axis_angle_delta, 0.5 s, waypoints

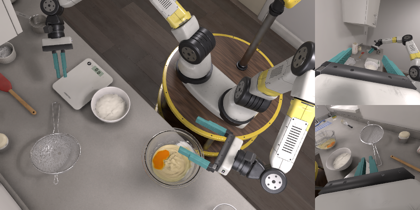R 582 -426 149, 46 69 -55, 83 -56 -1, 13. L 481 130 384, 27 -96 -7, -96 -26 -11, 110. Camera 874 246 1308, -37 -25 -89, -71 69 10

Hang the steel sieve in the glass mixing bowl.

right position: 8.6 0.6 -9.6; rotation: -0.82 0.41 0.40 9.1
left rotation: -0.48 -0.44 -0.76 0.1
